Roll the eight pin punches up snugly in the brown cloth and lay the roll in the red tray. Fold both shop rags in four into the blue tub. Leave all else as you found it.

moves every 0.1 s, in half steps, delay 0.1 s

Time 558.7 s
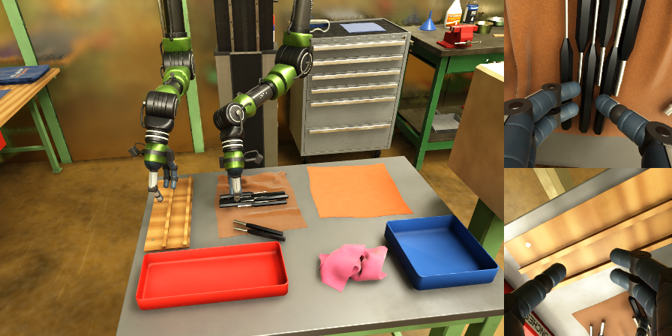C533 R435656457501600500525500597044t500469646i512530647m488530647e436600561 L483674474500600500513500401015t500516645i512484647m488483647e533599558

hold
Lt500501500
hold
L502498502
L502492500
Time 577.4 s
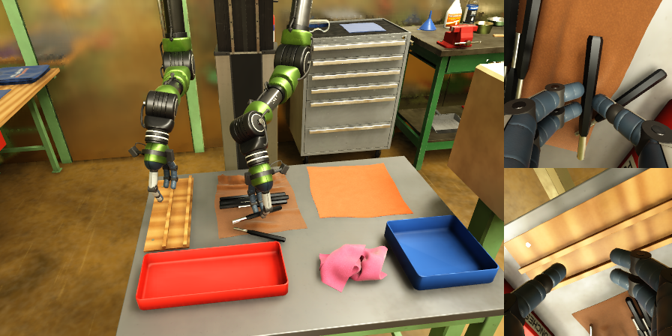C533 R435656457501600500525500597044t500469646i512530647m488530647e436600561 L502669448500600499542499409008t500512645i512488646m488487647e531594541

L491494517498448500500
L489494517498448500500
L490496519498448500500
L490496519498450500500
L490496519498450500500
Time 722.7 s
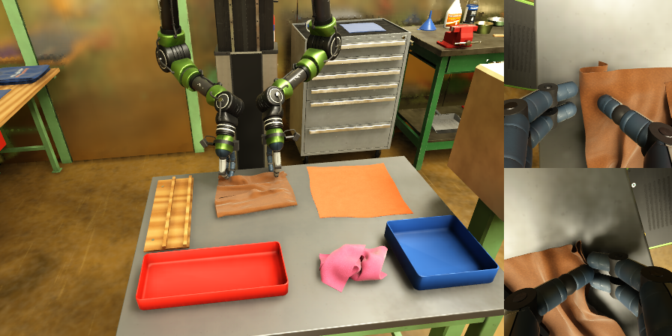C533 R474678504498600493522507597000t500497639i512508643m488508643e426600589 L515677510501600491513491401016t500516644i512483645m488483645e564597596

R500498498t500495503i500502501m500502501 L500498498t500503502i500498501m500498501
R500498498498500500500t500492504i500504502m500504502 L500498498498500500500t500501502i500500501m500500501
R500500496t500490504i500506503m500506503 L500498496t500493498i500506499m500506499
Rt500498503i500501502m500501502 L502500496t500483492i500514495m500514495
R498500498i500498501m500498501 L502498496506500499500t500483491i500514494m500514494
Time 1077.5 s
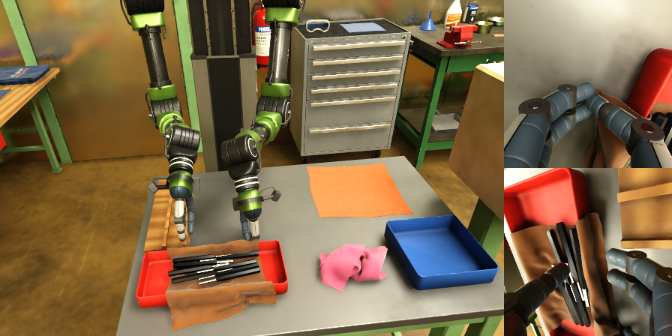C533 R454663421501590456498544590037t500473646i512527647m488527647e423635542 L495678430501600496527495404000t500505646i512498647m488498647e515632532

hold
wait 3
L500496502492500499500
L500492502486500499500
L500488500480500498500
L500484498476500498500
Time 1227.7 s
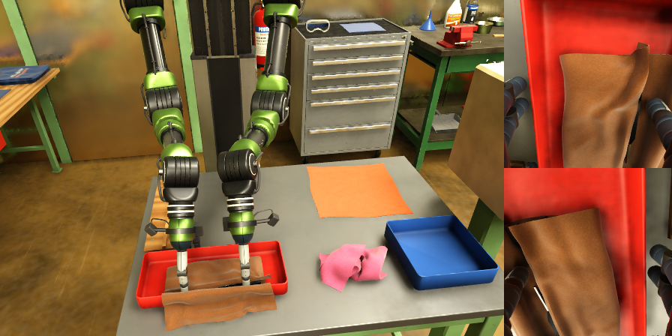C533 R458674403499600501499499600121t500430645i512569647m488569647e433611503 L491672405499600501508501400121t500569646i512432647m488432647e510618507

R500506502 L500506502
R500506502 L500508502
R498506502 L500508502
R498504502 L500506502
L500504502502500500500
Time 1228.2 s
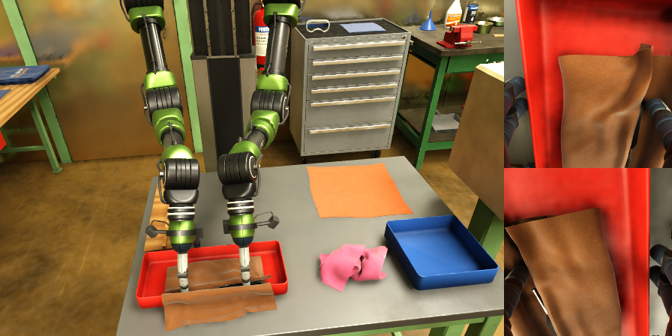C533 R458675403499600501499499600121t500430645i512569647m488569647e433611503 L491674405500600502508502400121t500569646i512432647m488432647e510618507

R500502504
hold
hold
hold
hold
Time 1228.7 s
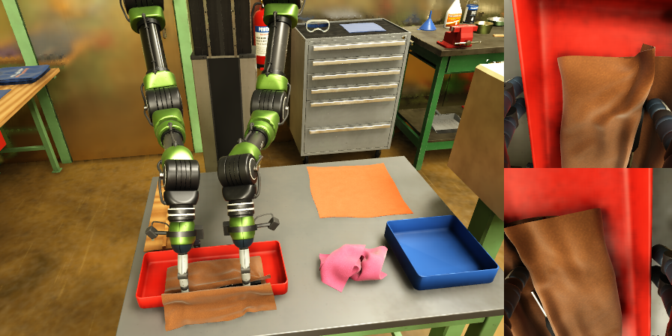C533 R458676403499600501499499600121t500430645i512569647m488569647e433611503 L491675405500600503508503400121t500569646i512432647m488432647e510617506

hold
hold
R498498504 L498500504
L498502504498500500500
R499500506 L499504506
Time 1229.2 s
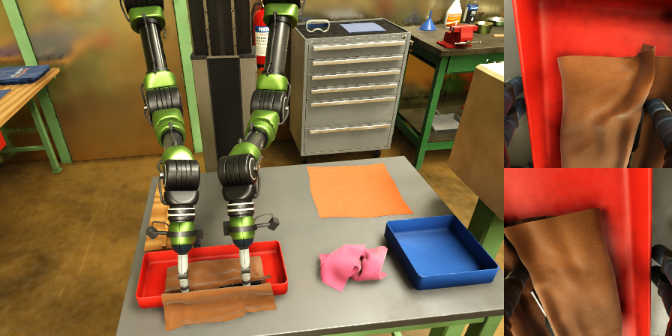C533 R458676403499600501499499600121t500430645i512569647m488569647e433611503 L491675405500600503508503400121t500569646i512432647m488432647e510617506

R499500508 L499504508
R499500510
R499500510 L499502510
R499500510 L499502510
R499500510 L499500512
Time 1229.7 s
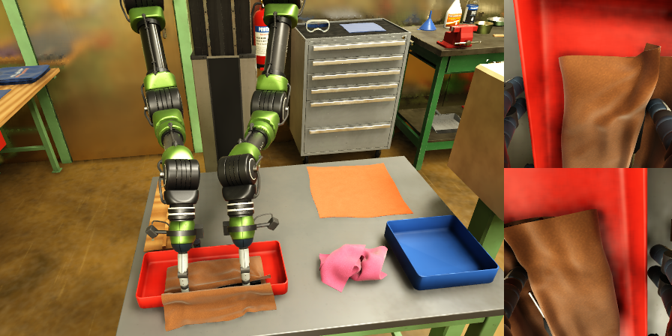C533 R458676404499600501499499600122t500430645i512569647m488569647e433612504 L491676406500600502508502400121t500570645i512432647m488432647e510618507

R497500512t500501501 L499500512t500498500
R497498512 L499500512
R497498510 L499500510
R499498510 L499498510t500498501
Rt500502501 Lt500498501
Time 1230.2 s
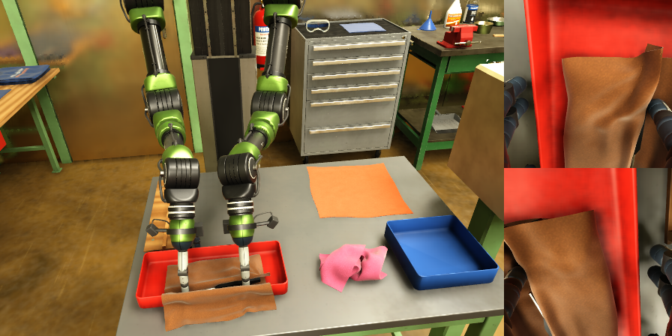C533 R457676405499600501499499600123t500429645i512569647m488569647e433614506 L491676408500600502508502400121t500570645i512432647m488432647e510620509

hold
hold
Rt500503501 Lt500497501
R498500504 L500500504
hold
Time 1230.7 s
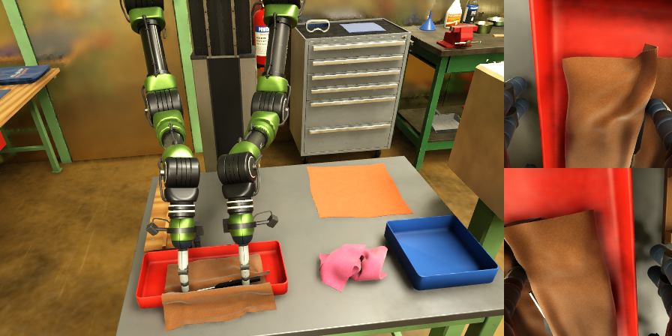C533 R457676406499600501499499600123t500429646i512569647m488569647e432614506 L491676409500600502508502400121t500570645i512432647m488432647e511620510

hold
hold
Rt500503500
hold
hold
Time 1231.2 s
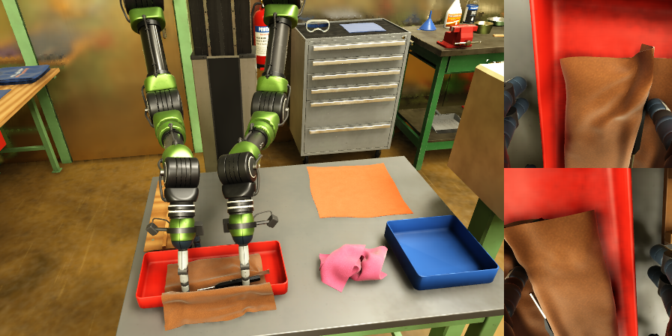C533 R457676406499600501499499600122t500430646i512569647m488569647e432615506 L491676409500600502508502400120t500569645i512432647m488432647e511620510

hold
hold
Lt500498501
hold
Rt500502501i500499500m500499500
Lt500497501i500502501m500502501
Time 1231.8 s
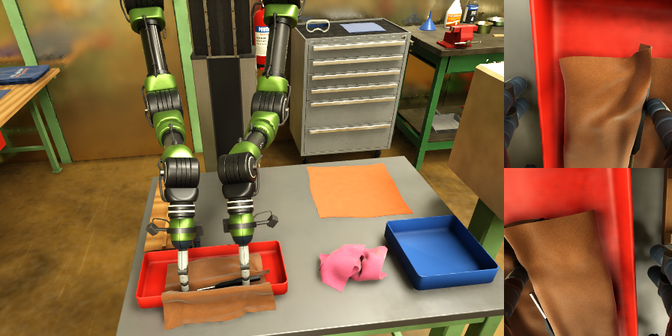C533 R457676406499600501499499600121t500431645i512569647m488569647e432615506 L491676409500600502508502400120t500569646i512432647m488432647e511620510

Lt500491502i500506502m500507502
Rt500504501i500498501m500498501 L498498504t500486503i500510502m500511502
R498498504t500510502i500494502m500494502 Lt500482503i500513502m500513502
Rt500504501i500497501m500497501 Lt500484501i500511501m500511501
R498498504502500500500t500510502i500493501m500493501 Lt500509497i500493498m500494498
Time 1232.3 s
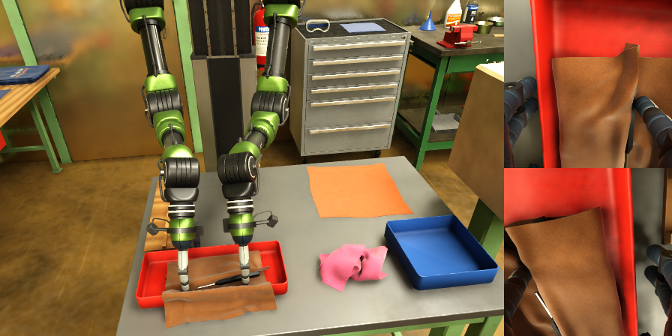C533 R457676406499600501499499600112t500435646i512565648m488565648e432615506 L491676409500600502508502400095t500555648i512443649m488444649e511620510

R498498504t500499499i500503499m500503499 Li500491497
Rt500505500i500499500m500498500 L500498504t500513497i500493498m500492498
R501500506t500497499i500501499m500501499 L500498504t500503499i500498499
R501498506t500504501i500497500m500497500
R499498506t500499499i500500499m500500499 L499498506t500497501i500501500m500501500
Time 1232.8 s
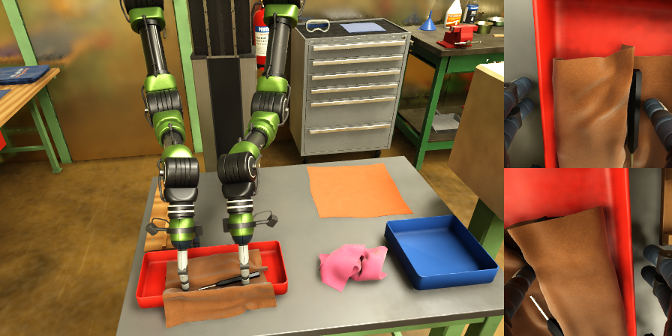C533 R457676407499600502499498600108t500437646i512563648m488562648e432615506 L491676409500600502508502400111t500566645i512437647m488437647e511620510

Rt500503500i500499500m500499500 Lt500490502i500506501m500506501
R498498504t500511501i500494501m500494501 Lt500496501i500502500m500502500
Rt500503501i500499500m500499500 Lt500490501i500507501m500507501
Rt500507501i500495500m500495500 Lt500491501i500507501m500507501
Rt500496499i500502499m500502499 L500498504t500485501i500511501m500511501
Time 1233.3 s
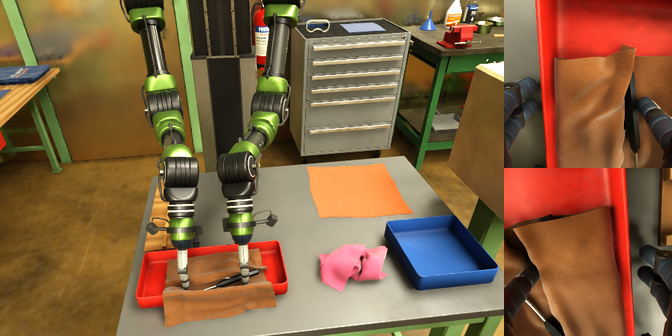C533 R457676407500600502499498600100t500441647i512559648m488559648e432615507 L490676410500600502508502400098t500558647i512443648m488443648e511621510

R498498504i500503499m500503499 Lt500504499i500497499m500496499
Rt500503500i500499500m500499500 Lt500509498
R498498504t500500499i500501500m500501500 Lt500511497
Rt500507501i500495501m500495501 Lt500504499m500497499
Rt500499499i500500499m500501499
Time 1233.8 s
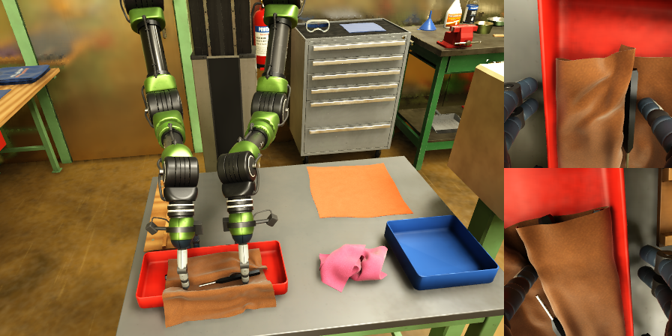C533 R457676407500600502499498600102t500440646i512559647m488559647e432615507 L490676410500600502508502400103t500562645i512442647m488441647e511621511

Rt500499500m500501499
Rt500498500i500502499 Lt500499500
hold
hold
hold
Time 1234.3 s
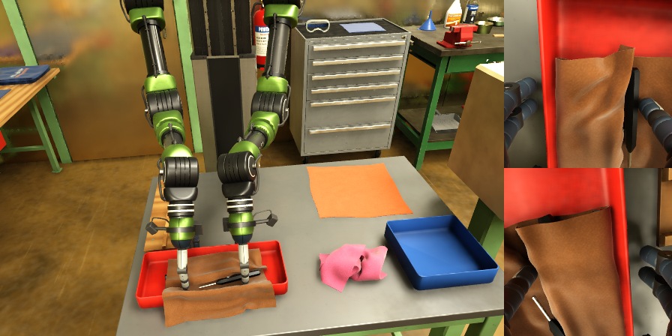C533 R457676407500600502499498600103t500439646i512559647m488559647e432615507 L490676410500600502508502400103t500561645i512441647m488441647e511621511

hold
hold
R500492502 L500492502
R500484502i500499500m500499500 L500486502
R500472502498500500500t500501500i500501500 L500474502498500500500
R500464502i500501500 L500464500
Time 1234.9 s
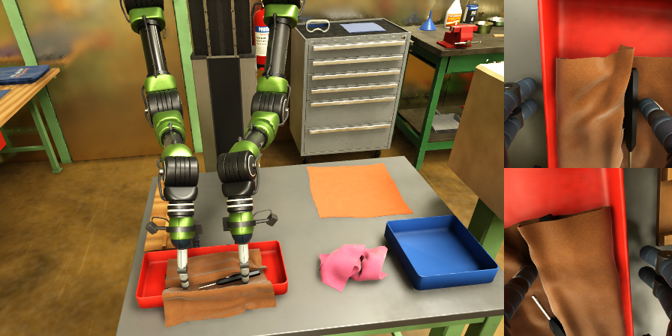C533 R457675407500600502499498600103t500439646i512559647m488559647e432615507 L490675410500600502508502400103t500561645i512441647m488441647e511621511

R500458502498500500500i500501500 L500458500496500500500
R500454500i500499500m500499500 L500456498t500499501
R500460500498500500500 L500464498t500499500m500501500
R500468500t500503500i500496500m500497500 L500470498498500498500t500496500i500503500m500504500
R498480500t500505501m500496501 L500482498t500496500i500502500m500503500
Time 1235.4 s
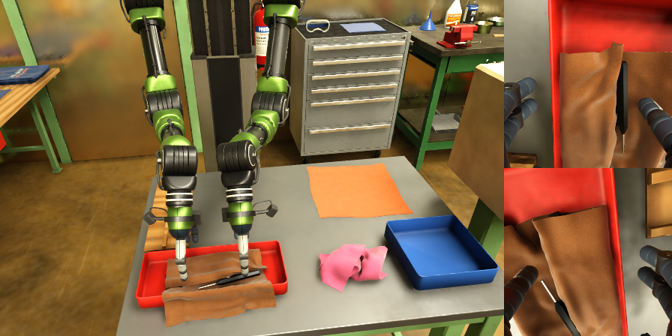C533 R457668407500600500499500600101t500440646i512559647m488558646e432616507 L490668409499600500508500400102t500560646i512441647m488441647e511621511

R498490498t500503500i500497500m500496500 L502490498
R498494496t500502500i500498500m500497500 L502496498t500497500i500504500m500504500
R497498494t500507500i500493500m500494500 L504498498i500501500m500502500
R495498494t500504500i500495500m500496500 L506498497t500491500i500506500m500507500
R494498495t500504500i500495500m500495500 L508498497t500495500i500504500m500505500
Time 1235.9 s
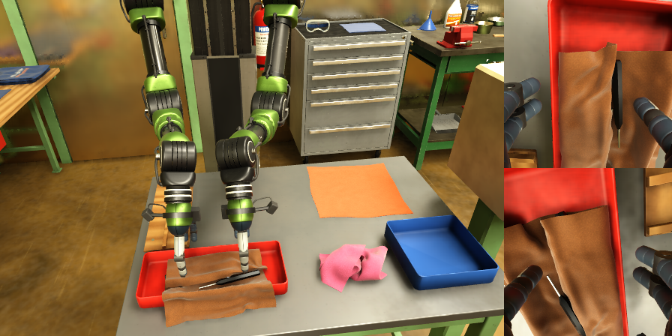C533 R457666406499600500499500600090t500446646i512554647m488553647e432615507 L491666408500600500508500400093t500555646i512445647m488446647e510620510

R493498493t500500499i500499500m500499500 L510498497t500496500i500504500m500505500
R493498493500502500500t500505500i500495500m500496500 L510498497502500500500t500496500i500504500m500505500
R493498491t500502500i500496500 L510498497i500504500m500505500
R491498489t500505500i500495500m500495500 L512498495t500495500i500504500m500505500
R491498489502500500500t500504500i500495500m500495500 L512498495t500496500i500504500m500505500
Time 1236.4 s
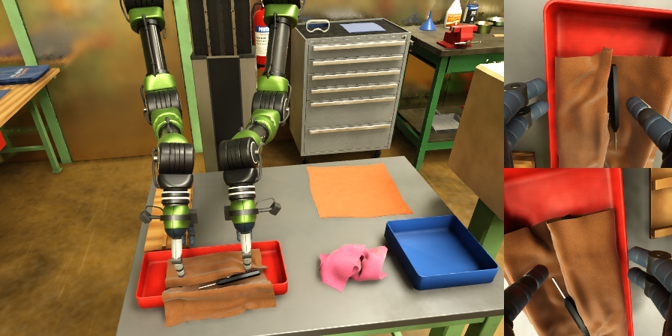C533 R456666404499600500500500600079t500451646i512547646m488547647e432614505 L493666407500600500508500400078t500547646i512451647m488453647e511620509

R491498489t500505500i500495500m500495500 L512498495t500495500i500504500m500505500
R491498489t500505500i500495500m500495500 L512498497t500496500i500504500m500505500
R491498489t500505500i500495500m500495500 L514498497t500495500i500504500m500505500
R491498487t500505500i500495500m500495500 L514498497t500496500i500505500m500505500
R491498489t500505500i500495500m500495500 L514498497t500495500i500505500m500505500
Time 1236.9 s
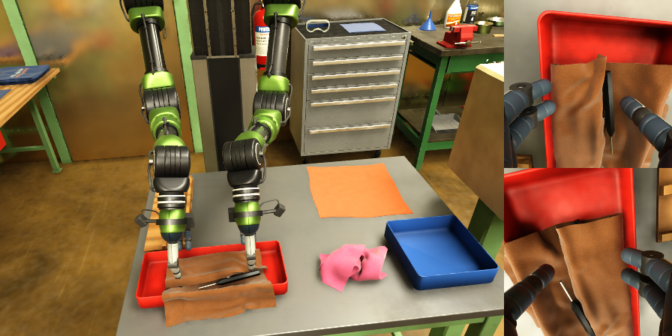C533 R454666401499600501500499600065t500458646i512540646m488540647e432611502 L495666406500600501508501400065t500541646i512457647m488460647e512619508

R491498489t500505500i500495500m500495500 L514498497t500496500i500505500m500504500
R491498489500502500500t500502500i500498500m500498500 L514498497t500495500i500505500m500505500
R491498489t500508498i500494499m500494499 L512498497502500502500t500496500i500505500m500505500
R491498489t500505500i500495500m500495500 L512498497t500495500i500505500m500505500
R491500491t500505500i500495500m500495500 L510500497t500496500i500505500m500505500
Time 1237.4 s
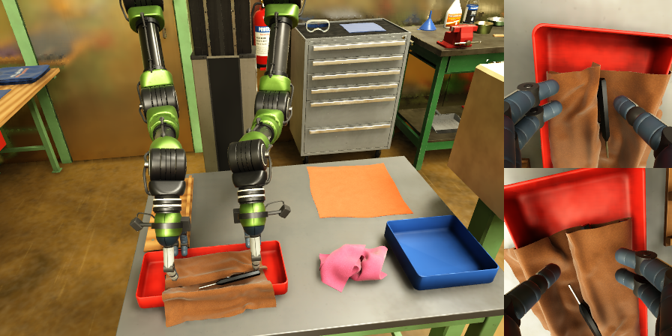C533 R452666398499600501500499600052t500465645i512534646m488534646e431609500 L498666405500600501508501400051t500534646i512464647m488467647e513619507

R491498491t500504501i500496501m500496501 L510500499t500495500i500505500m500505500
R491498493t500504500i500496500m500495500 L510500499t500495500i500506500m500504500
R494498495502500500500t500502500i500499500m500498500 L508498499t500495500i500506500m500505500
R494498497t500508498i500494499m500494499 L508498499t500496500i500506500m500504500
R496500496t500505500i500495500m500495500 L506498499t500495500i500506500m500505500
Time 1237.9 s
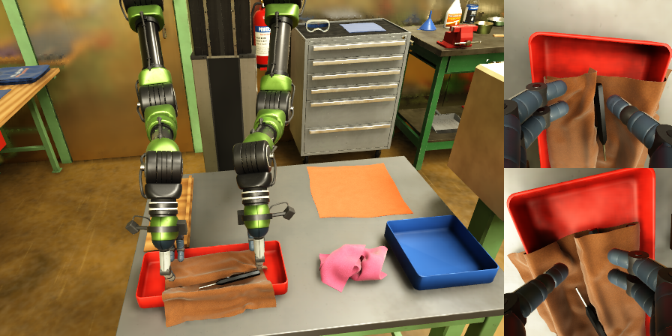C533 R451666396499600502501498600039t500472645i512528646m488527647e431606498 L500666404499600502508502400037t500527646i512472647m488474647e514618506

Rm500495500 Lt500496500i500506500m500504500
Rt500502501i500496500m500496500 Lt500497499i500503499
R498502502t500503500i500498500 L500504502t500491497i500507498m500507498
R498506502t500508497i500494498m500494498 L500508502t500499500i500502500m500501500
R498512502t500502500i500499500m500499500 L500512502
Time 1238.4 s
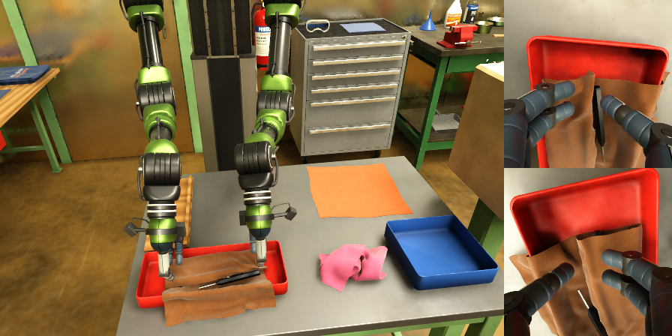C533 R450666395499600503501497600026t500478645i512522646m488521646e431605496 L501667404499600502508502400023t500520645i512480646m488480646e514618506

R500512502t500506498i500495499m500495499 L500512502
Rt500497501i500501501m500502501 L500510502
R500504504t500497501
hold
Rt500498501
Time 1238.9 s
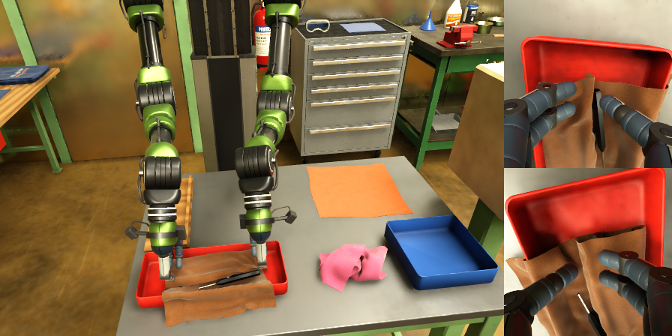C533 R450669395499600503501497600021t500481645i512519646m488519646e431605496 L501669404499600502508502400023t500521645i512480647m488480647e514618506

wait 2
R500500502502500500500t500498500i500502500m500502500
R500502504504500500500t500497500i500503500m500503500 L500502504
R501506506 L500506504498500498500
R501510510506500499500t500497500i500503500m500503500 L502510504
R503512512506500499500 L502512504
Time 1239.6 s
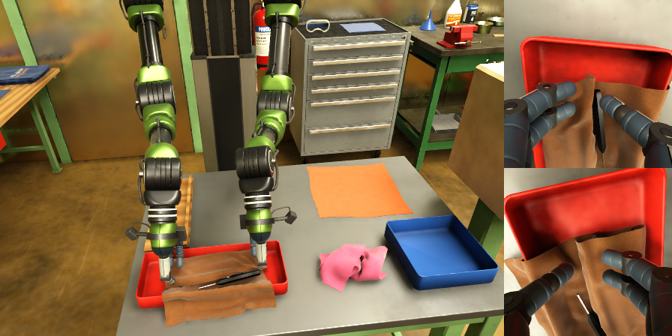C533 R450669395500600504501496600029t500476645i512522646m488522646e431604495 L501670404499600502508502400023t500521645i512480647m488480647e514618506

R505514512506500499500t500498500i500503500m500503500 L502514504498500500500
R505516514506500499500 L502514504496500500500
R503514512506500499500t500498500i500503500m500503500 L502514504
R503512512506500499500t500498500i500502500 L502512504
R501510510506500499500t500499500i500500501m500501500 L500508502496500500500
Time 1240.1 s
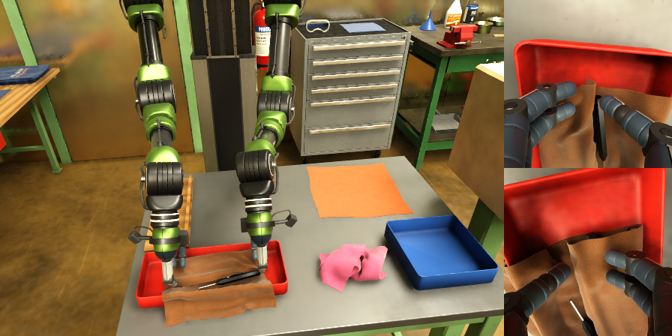C533 R451673397500600508501492600035t500474646i512526646m488526647e431602494 L501673404500600500508500400023t500521645i512480647m488480647e515619508

R501508510i500499500m500499500
R499504508504500500500i500499500m500499500
R499502508t500506498i500496499m500495499
R499502508504500500500t500513496i500492498m500491498 L500498504
R499502506500500500500t500519493i500487496m500486496
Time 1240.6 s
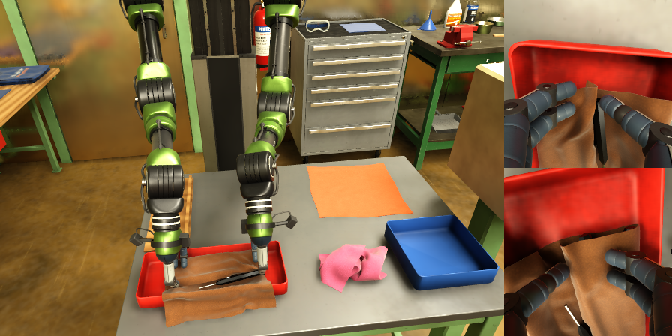C533 R451674399500599512501488599034t500474645i512524646m488525646e432600493 L501674404500600498508498400023t500521645i512480647m488480647e515620508

R499498506496500500500t500517494i500487496m500487496
R499498506492500501500t500508498i500493498m500492498 L500498502
R499496508490500501500t500500502i500498501m500498501 Li500501500m500501500
R499494506490500501500t500495504i500502502m500502502 Lt500496499i500503499m500503499
R498494504490500501500i500502502 Lt500498500i500503500m500503500
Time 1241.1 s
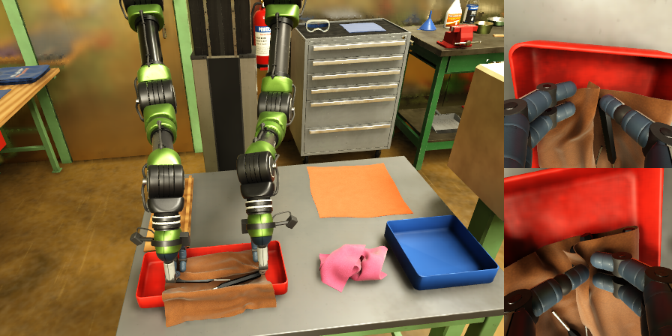C533 R451674399500600509501491600002t500492640i512511643m488511643e431603495 L501674404500600498508498400023t500521645i512480647m488480647e515620509

R498498504490500499500t500495503i500503502m500503502 Lt500494498i500505499m500505499
R498498504488500499500t500493503i500505502m500504502 Lt500498500i500502500m500502500
Rt500492504i500504502 L500498500t500497499i500503499m500502499
R498500502492500501500t500494502 Lt500490496i500508497m500508497
Rt500506498i500495499m500496499 Lt500482492i500514495m500514495
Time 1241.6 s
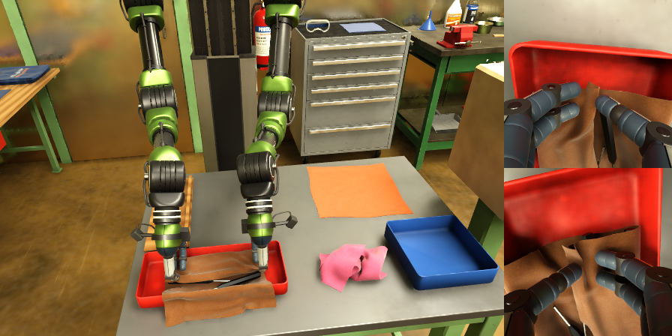C533 R451673399500600502501498600015t500484645i512516646m488515646e431609500 L501674404500600498508498400014t500516644i512485646m488485646e515620509

R498500500494500501500t500517493i500488496m500489497 Lt500482491i500515494m500514494
R498500500494500501500t500522489i500483493m500485494 L500498500t500488495i500511496m500511496
R498498500492500501500t500517492i500486494m500487495 Lt500508507i500496504m500496504
R498498500490500501500i500490496m500491496 Li500496504
R500496500490500501500t500507497m500492497 Lt500505505i500499503m500498503
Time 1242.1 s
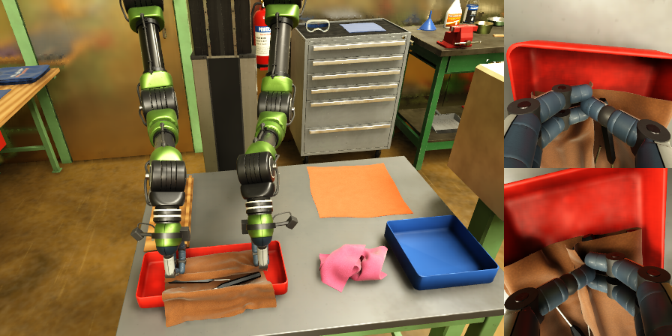C533 R451674399500600498501502600000t500499638i512505642m488505642e430611502 L501674404500600498508498400000t500503640i512495644m488495643e515620508

R500496500490500499500t500508497i500492497m500491497 Lt500499502i500502502m500502502
R500496500490500499500i500492497 Lt500496501i500504501m500503501
Rt500509496i500491496m500491496 Lt500495500i500505500m500505500
Ri500490496m500490496 Lt500495500i500506500m500506500
Lt500497499i500503499m500502499
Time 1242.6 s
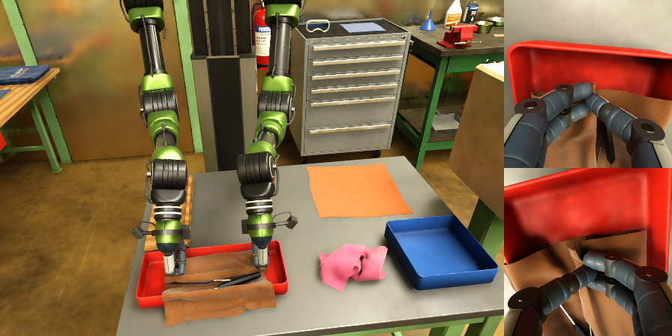C533 R451674398500600491501509600000t500499639i512504643m488504643e430614505 L501674404500600498508498400000t500505646i512495647m488494647e515620508

Rt500510496 Lt500488494i500511495m500509496
Rt500510495i500490495m500489495 Lt500479488i500517491m500516492
Rt500511494i500489495 Lt500476485i500520489m500519490
hold
Lt500479487
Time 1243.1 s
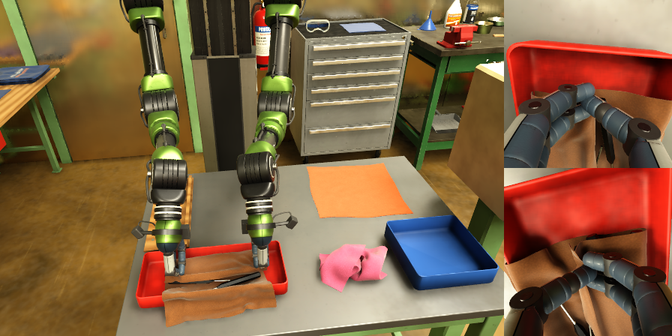C533 R451674398500600491501509600000t500500640i512504644m488504644e430614505 L501674404500600498508498400000t500501644i512498647m488498646e515620508

Rm500488495
hold
Lt500486491i500513493m500512493
R500496502t500511494i500489495 L500496502502500500500t500500497i500500497m500500497
R500492502 L502496504t500512501i500489500m500490500
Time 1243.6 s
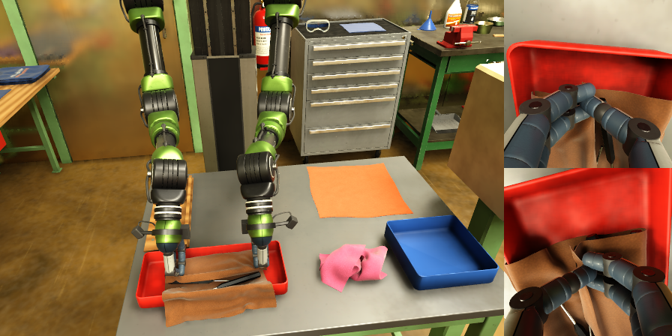C533 R451674398500600491501509600000t500500640i512503644m488503644e430614505 L501674404500600498508498400000t500501644i512499647m488498646e515620508

R500490502m500488494 L502494504t500514502i500488501m500488501
R498488502t500512494 L503492506502500500500i500490501
R498488504i500489494 L503492506t500504501i500496501m500496501
R498488504i500488494 L505490506502500500500t500503500i500496500m500497500
L505490506502502500500
